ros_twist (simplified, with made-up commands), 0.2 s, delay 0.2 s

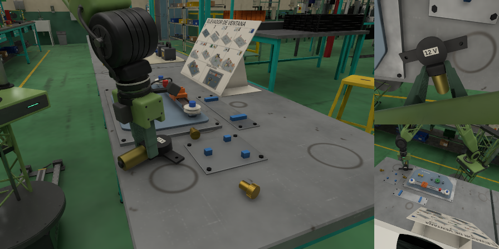R 904 -155 20, 5 9 -99, 89 -45 0, 35. Base. Camera 1150 -559 301, -32 85 -42, 94 35 -1

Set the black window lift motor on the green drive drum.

twist: {linear: {x: -0.002, y: 0.001, z: 0.160}, angular: {x: 0.00, y: 0.00, z: 0.00}}
gripper: {position: 0.000}
cmd_vel: {linear: {x: 0.000, y: 0.000}, angular: {z: 0.00}}
